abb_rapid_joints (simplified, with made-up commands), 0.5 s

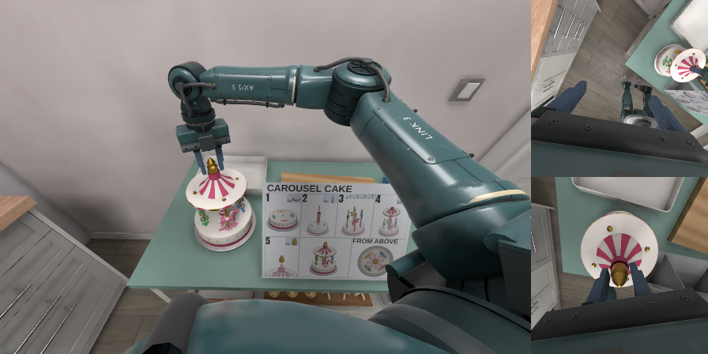R joints 104 15 -97 76 -76 90 -122, 512 -39 262, -1 0 -100, 4 -100 0, 36. L joints -30 147 49 61 132 -112 18, 458 315 538, 0 0 -100, 0 -100 0, 110. Torso joints 460. Base. Head -22 41. Camera 108 -32 556, 70 -28 -66, -37 -93 0
T_ROB_R: MoveAbsJ [103.7,14.8,-96.9,75.6,-76.1,90.5,-122.0], v10, fine, tool0;
T_ROB_R: g_MoveTo 35.7;
T_ROB_L: MoveAbsJ [-29.8,146.7,48.9,61.4,132.0,-112.1,18.3], v10, fine, tool0;
T_ROB_L: g_MoveTo 110.0;
Set_torso [459.9];
Set_base [0.0,0.0,0.0];
Set_head [-21.9,41.0];

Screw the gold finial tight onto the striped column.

T_ROB_R: MoveAbsJ [103.1,14.6,-95.9,75.2,-76.6,91.4,-156.6], v10, fine, tool0;
T_ROB_R: g_MoveTo 21.7;
Set_base [0.0,-0.1,0.0];
